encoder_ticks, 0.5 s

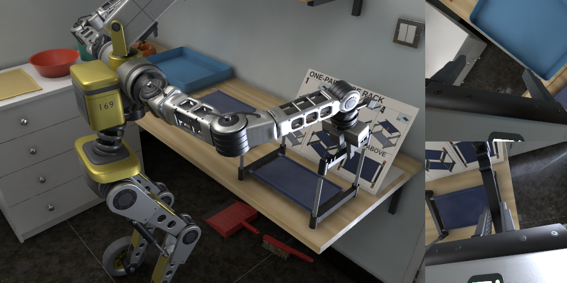R joints 119 84 -108 75 -84 82 -19, 441 -574 220, 34 6 -94, 16 -99 0, 17. L joints 140 96 -113 94 74 -105 27, 344 593 262, 18 23 -96, 55 -83 -10, 110. Torso joints 351. Base. Camera -345 -1169 859, 43 72 -55, 85 -52 -1
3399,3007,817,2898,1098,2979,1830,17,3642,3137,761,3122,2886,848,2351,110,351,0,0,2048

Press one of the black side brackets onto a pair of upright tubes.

3372,3014,808,2907,1103,2943,1829,0,3642,3137,761,3122,2886,848,2351,110,351,0,0,2048
